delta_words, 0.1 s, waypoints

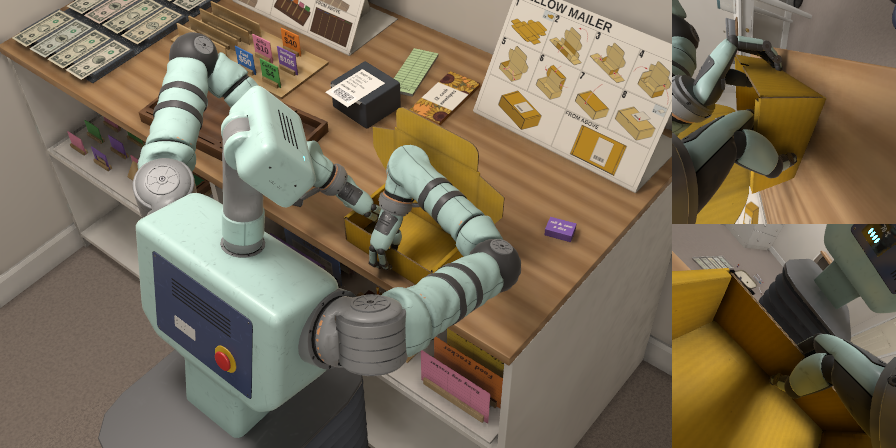R -9 1414 1232, 4 100 4, -66 6 -75, 0, tips 15 35 103, 20 44 103, 4 45 103. L -36 1404 1364, 34 82 47, -75 -7 66, 4, tips 12 -33 102, 19 -49 104, 3 -50 104. Base. Camera 2230, -6 72 69, 100 8 0

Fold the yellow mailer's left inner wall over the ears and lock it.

R right 1 down 7 tipaway 0t501524487i497486493m500494498 L down 5 tipaway 2 tipleft 3 close 4t504478489i499513495m501505498 B501500500
